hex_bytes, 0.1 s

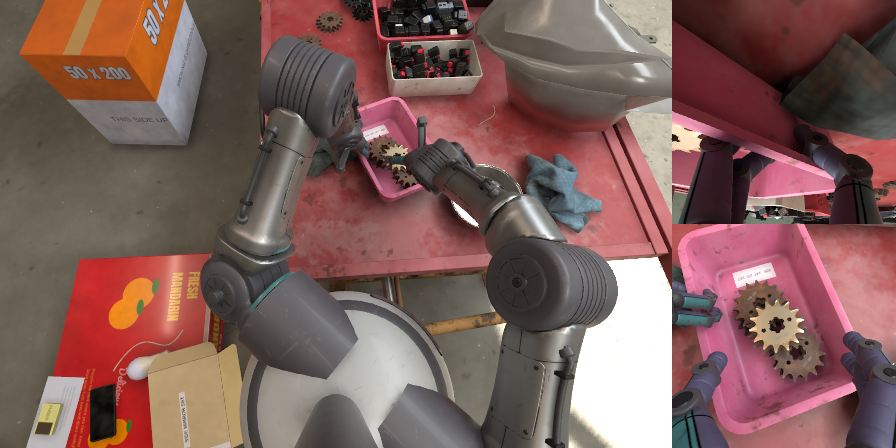R 142 565 365, -3 78 62, 99 -8 14, 74, tips 0 -43 96, 8 42 97, -8 42 97. L 48 636 431, 23 90 38, -88 2 48, 4, tips 0 11 96, 8 -12 98, -8 4 93. Camera 1227, 0 93 37, 100 0 0

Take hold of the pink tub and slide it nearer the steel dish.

7EF7F38497F481A7F11DD80080080080080080080080080080B7E980880C7F976EFFF800800800800800800800800800
